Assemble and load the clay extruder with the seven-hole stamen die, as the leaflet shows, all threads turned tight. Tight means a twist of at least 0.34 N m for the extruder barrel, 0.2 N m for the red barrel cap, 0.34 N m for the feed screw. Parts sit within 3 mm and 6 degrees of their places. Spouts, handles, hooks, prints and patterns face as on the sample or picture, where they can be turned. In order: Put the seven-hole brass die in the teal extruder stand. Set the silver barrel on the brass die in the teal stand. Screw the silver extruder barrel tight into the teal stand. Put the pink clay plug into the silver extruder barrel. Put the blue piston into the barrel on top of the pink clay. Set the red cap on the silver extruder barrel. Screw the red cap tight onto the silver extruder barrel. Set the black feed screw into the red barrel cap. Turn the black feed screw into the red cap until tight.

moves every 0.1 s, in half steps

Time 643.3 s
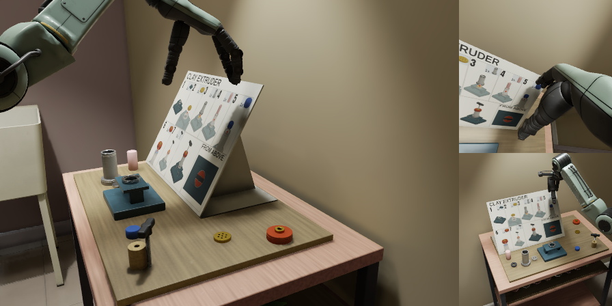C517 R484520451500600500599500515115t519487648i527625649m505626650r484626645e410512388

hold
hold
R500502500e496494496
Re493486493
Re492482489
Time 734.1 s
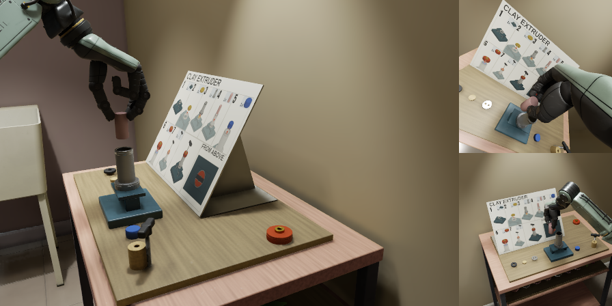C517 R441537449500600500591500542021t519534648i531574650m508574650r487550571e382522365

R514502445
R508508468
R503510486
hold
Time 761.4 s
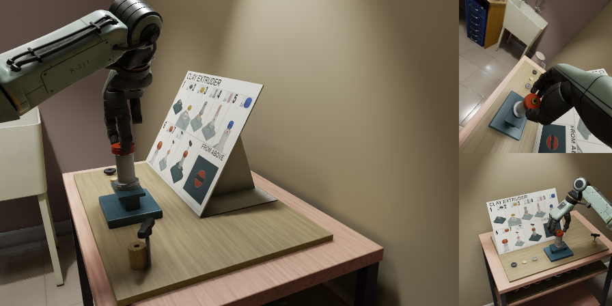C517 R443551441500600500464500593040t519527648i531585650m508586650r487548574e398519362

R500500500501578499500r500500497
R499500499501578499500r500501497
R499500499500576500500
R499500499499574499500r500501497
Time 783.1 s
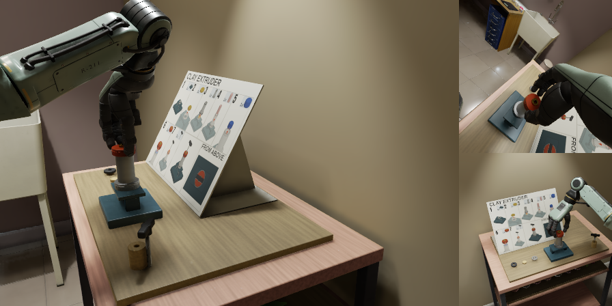C517 R443552441501600501435500576051t520521649i531591650m508591650r487548579e403516366

R500498500499450501500t500505500i500495500m500494500
R500500500499474501500t500505500
R499500499499488501500t499505500i500495500m500494500
Rt499499499i500495500m500494499
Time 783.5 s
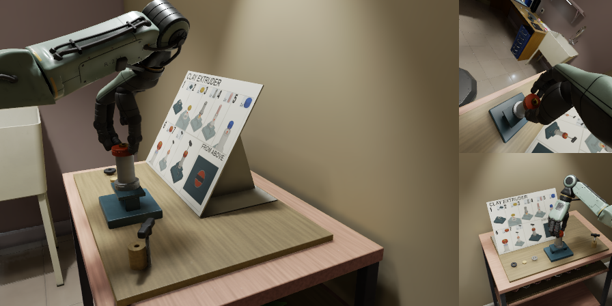C517 R443552441500600501418500557042t520525649i531586650m508586650r487548579e408512371

R500500500500506500500i500495500m500499499
R500500500500520500500i500495500
R500500500499546499500t500505500i499500500m500498499
R501500499499570499500t501510499i499499499m500495499r500500498
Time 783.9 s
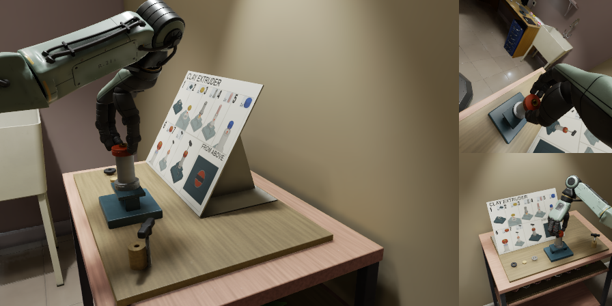C517 R442552441500600500429500570042t519523648i531583650m508585650r487548579e405515368

R501500499500578500500t501513499i499497499m500493499r500500496
R500500500501578499500i500495499
R500500500501578499500m500492498r500500496
R500500500501578499500t502509498r500500497
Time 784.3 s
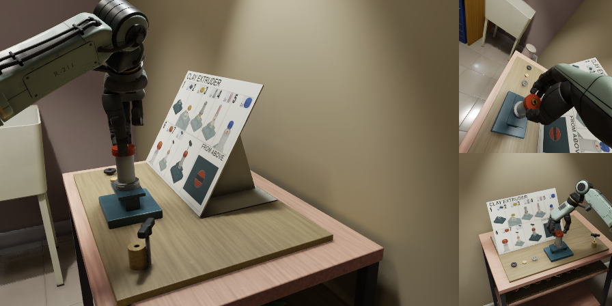C517 R442552441500600500481500598040t518526649i531584650m509586651r487548575e392521358

R501502499501576499500t504510498r500500497
R500502497500574500500r500501497
R499500499500570500500
R499502499499568499500t508510499m499493498r500501497
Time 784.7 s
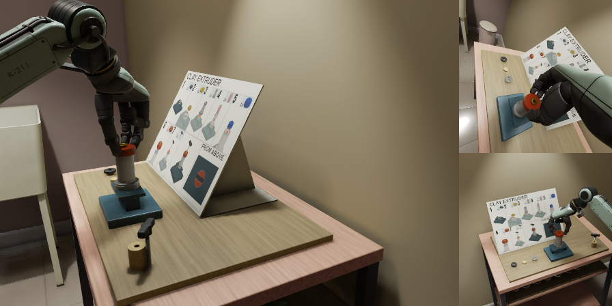C517 R443552441500600500535500594038t514527648i532583650m509584650r487549571e382524351

R496502499499566499500
R496504499499566499500t511510499i498495499r500501497
R500504497499568499500t505508499m499491497
R503504494500570500500i498497499m499491497r499501498
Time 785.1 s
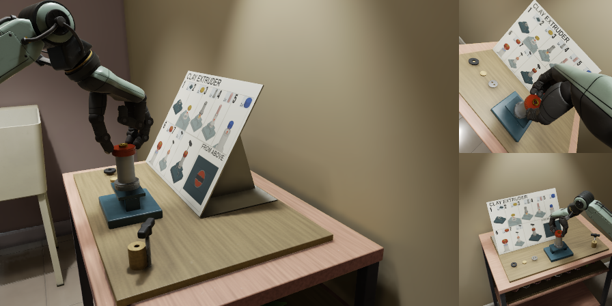C517 R442552442500600500575500566038t519528648i531582650m509588651r487550568e378525351

R506506492497572500500
R503506492496574501500t501505499r500501499
R499506493497576500500m499489497r500501500
R496506496497578500500t500505499m499489497
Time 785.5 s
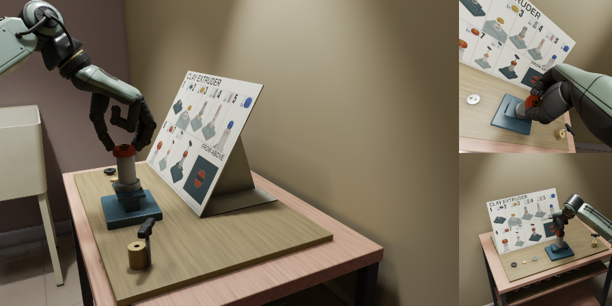C517 R443552441500600501598499517036t521529648i530581649m508587650r486551567e379524358

R494506497496580501500
R496506496497580503500i500499500m499490498
R495508491496580504500
R490506490496554504500
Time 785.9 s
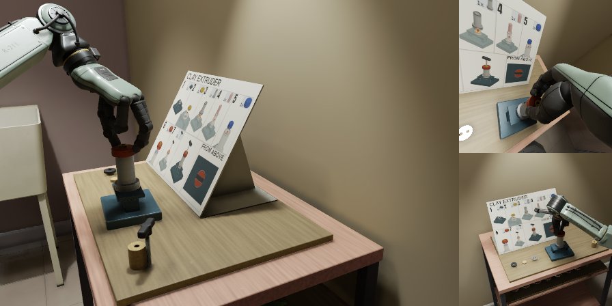C517 R444552442501600502592500460033t522532648i530580649m509589651r486552567e383519372

R489504491496522501500
R490504496497506503500t500501500
Rm499489497
Rm499490497
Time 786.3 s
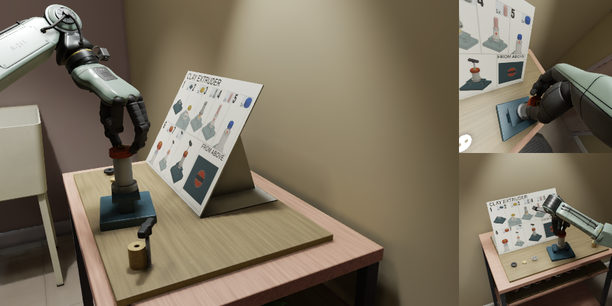C517 R444552441501600501587499451033t522532648i530580649m509589651r486552567e384518375

R494502497497500503500t500501500m499496499
R497498497497498503500t501500500m499500500
R497500494499494501500t500499500i500501500m500501500
R497500491499492501500i500502500m500501500
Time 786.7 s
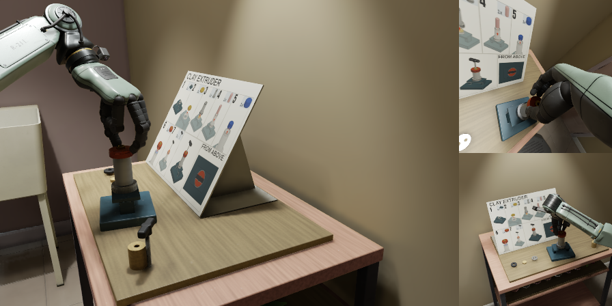C517 R444551441501600500589499454034t522531648i530580649m509589651r486552567e384518374

R496502487499486501500t500498500m500501500
R496500487499478501500t500497500i500503500m500502500
R496504487499470501500t499493500i500507501m500505500r500499502
R496506487499466501500t496488500i500511501m499506499r500499506
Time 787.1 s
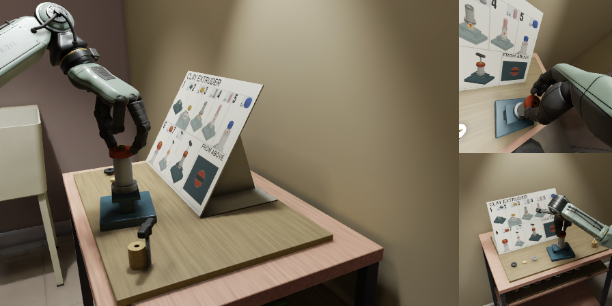C517 R443551439500600500595500468042t524527648i530584649m509592651r486551568e382520368

R499508490500464500500t495488500m499503499r500499506
R499510496500462500500t495490500i500506500r500499507
R500508500500462500500t499498500r500499506
R500506500500462500500t500502500m500499500r500498505
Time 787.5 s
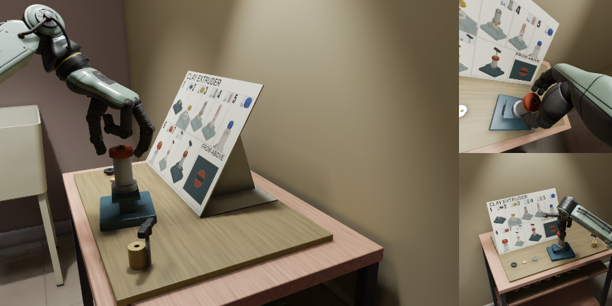C517 R443553437500600499600500496061t519515648i530594650m508595650r486550576e379523360

R500504500500452500500r500499503
R500502500501436501500
R500500497501430501500r500500501
R500500497501430499500
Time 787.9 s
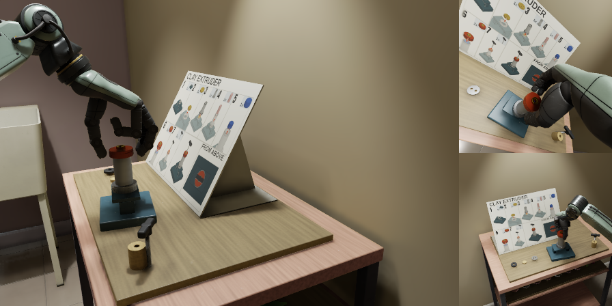C517 R443554437500600499592501539058t519518648i530594650m508594650r486549579e377525351

R500500500501432499500
R500500500501436501500
R501500501501436501500
R500500500501436501500
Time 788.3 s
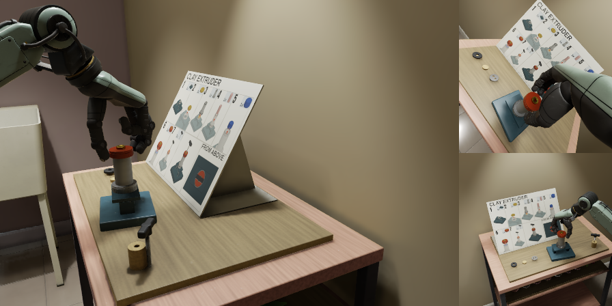C517 R443554437500600499561500579058t519518648i530594650m508594650r486549580e377525348

R501500499500436500500
R501500499500434500500
R500502500501432501500
R501500501501438501500
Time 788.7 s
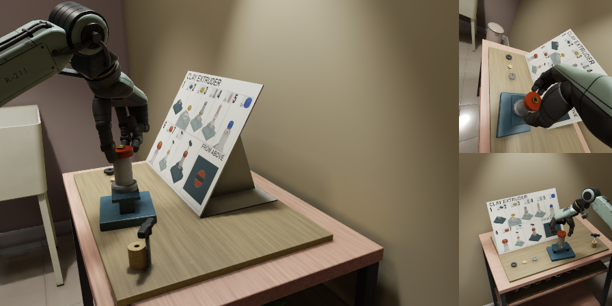C517 R443554437501600500516500599058t519518648i530594650m508594650r486549580e384524351

R500500500499454501500
R500500500499474501500
R500498500500490500500
hold
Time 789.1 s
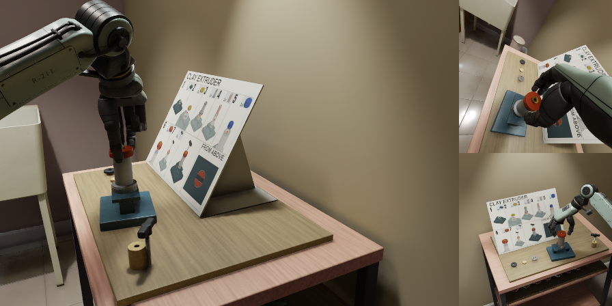C517 R443554437501600500492500600058t519518648i530594650m508594650r486549580e388523354

hold
hold
hold
R500502500t500503500i500497500m500496500
